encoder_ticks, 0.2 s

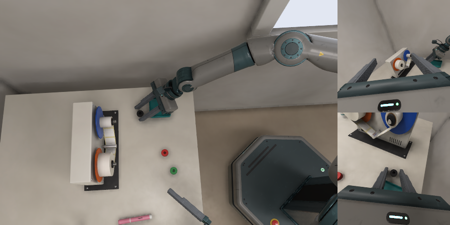R joints 83 -22 -129 41 135 -16 155, 706 369 20, 28 67 -68, 92 -39 0, 42. L joints -23 24 68 144 -111 57 -20, 390 560 298, 99 11 -7, 9 -97 -21, 128. Torso joints 650. Camera 394 497 1096, 21 -19 -96, -69 -73 -1
2990,1793,581,2514,3586,1866,3810,42,1783,2320,2825,3686,781,2701,1824,128,650

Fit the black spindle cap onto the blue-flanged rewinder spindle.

2990,1794,580,2517,3586,1870,3810,42,1783,2319,2825,3686,781,2701,1824,128,650
